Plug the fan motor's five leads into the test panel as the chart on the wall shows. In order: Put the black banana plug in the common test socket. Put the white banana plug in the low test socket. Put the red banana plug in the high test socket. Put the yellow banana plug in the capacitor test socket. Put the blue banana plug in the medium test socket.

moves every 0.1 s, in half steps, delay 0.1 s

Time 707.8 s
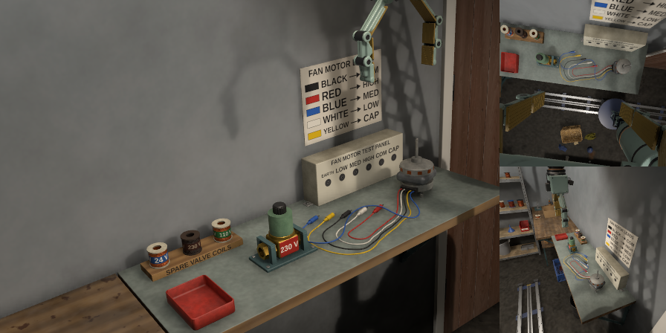C522 R574571549500600500583500555176e682441541

hold
R500494500
R500480500e500482500
R500464500e500464500
R500452500e502454500
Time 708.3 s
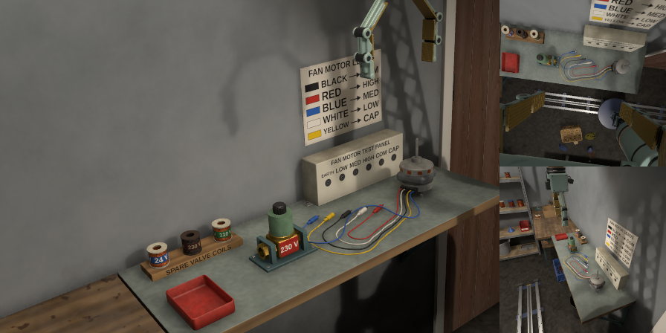C522 R573568549500600500583500555176e682440541

R500450500e502456500
R500454500e500458500
R500462500e498460500
R500472500e496462501
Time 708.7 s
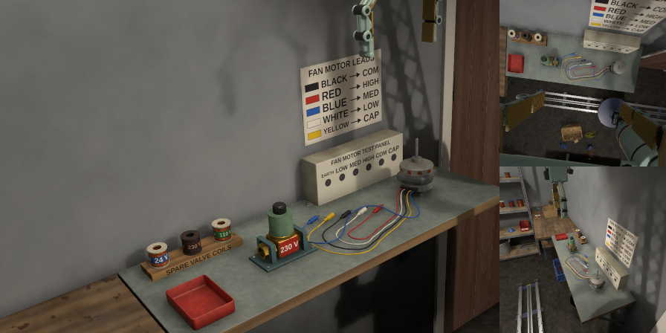C522 R573557549500600500583500555176e683430541

Re496476499
hold
hold
hold
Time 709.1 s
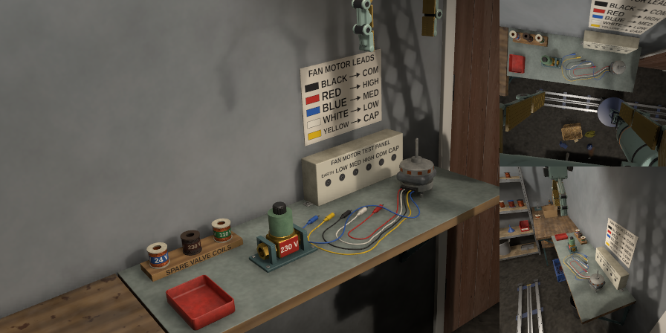C522 R573555549500600500583500555176e682425541

hold
hold
B500503500
B500509500
R498500498 B500516500
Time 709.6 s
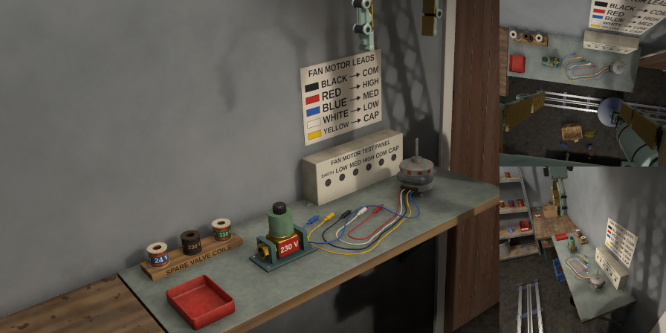C522 R573555549500600500583500555176e682425540

B500523500
B500529500
B500534500
B500539500
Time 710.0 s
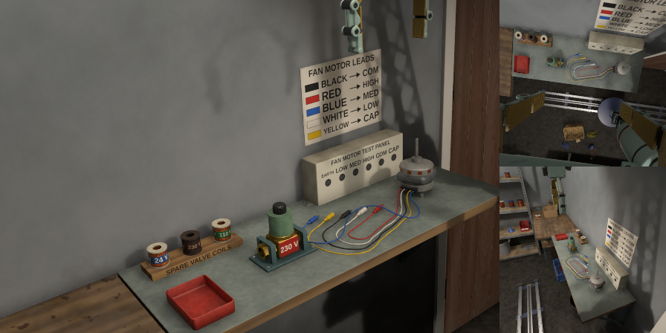C522 R565555544500600500583500555176e674425535

B500544500
B500550500
B500554500
B500557500
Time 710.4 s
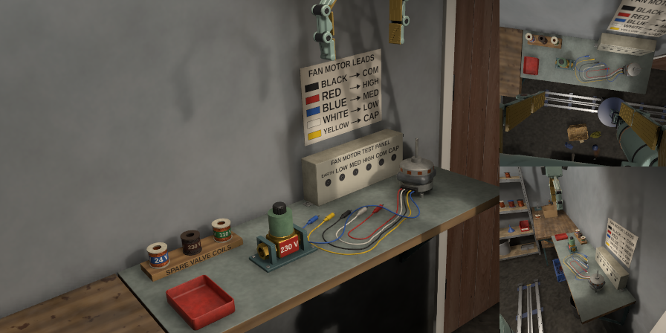C522 R550555533500600500583500555176e658425525

B499561500
B499564500
B500566500
B500567500
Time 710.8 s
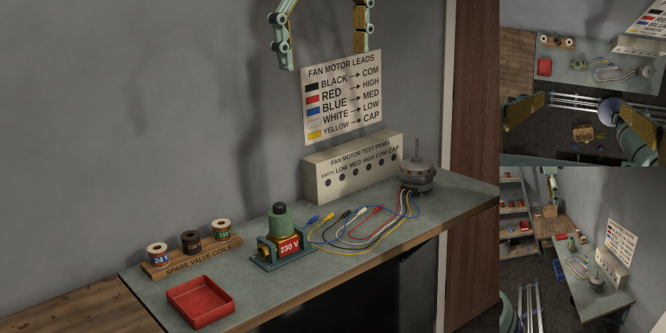C522 R528555518500600500583500555176e636425510

B500568500
B500568500
B500568500
B500567500
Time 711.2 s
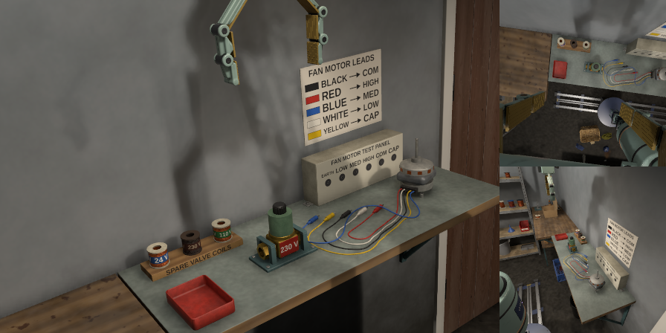C522 R503555502500600500583500555176e611425493

B500566500
B500563500
B500560500
B500556501
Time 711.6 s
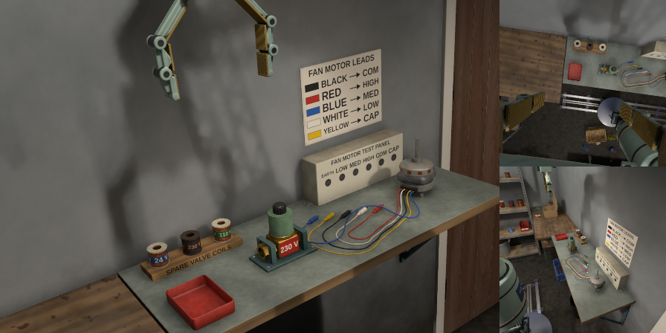C522 R479555486500600500583500555176e587425477

B499553500
B500549500
B501544500
B500539500
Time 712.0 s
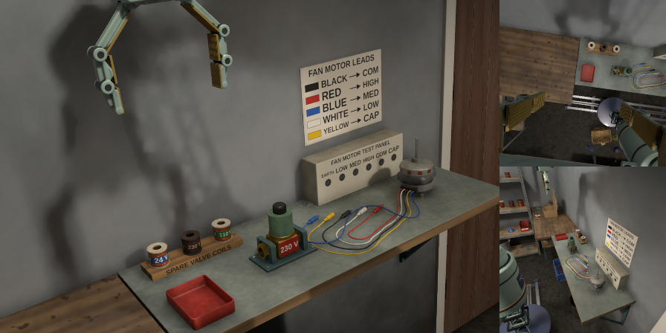C522 R459555472500600500583500555176e568425464

B499533500
B499527500
B500521500
B501515500
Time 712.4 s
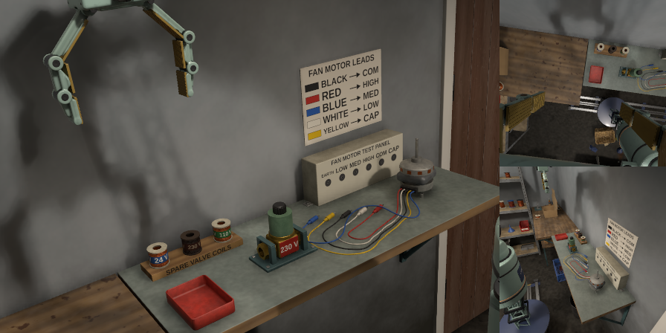C522 R446555464500600500583500555176e555425456

B500509500
hold
hold
hold
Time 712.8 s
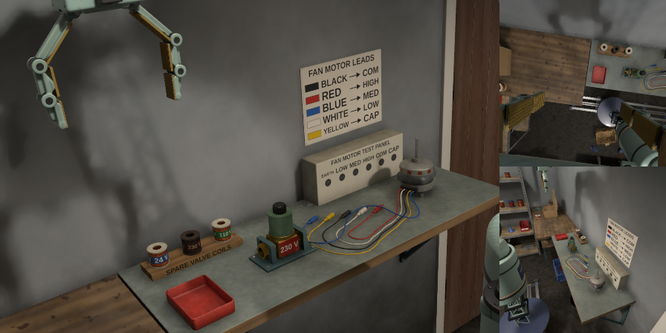C522 R443555461500600500583500555176e551425453

hold
hold
hold
hold
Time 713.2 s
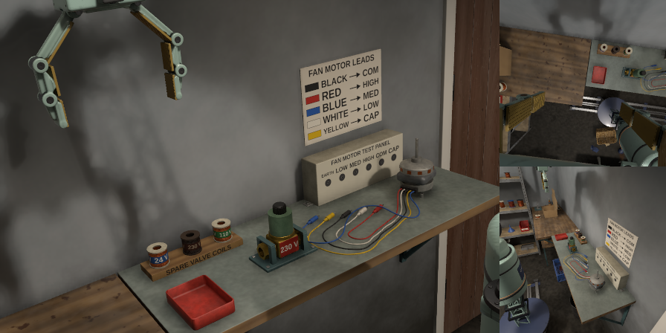C522 R443555462500600500583500555176e552425453

R506506512496504501460
R510514529491508504460
R522528556481514510460
R532538575474520515460
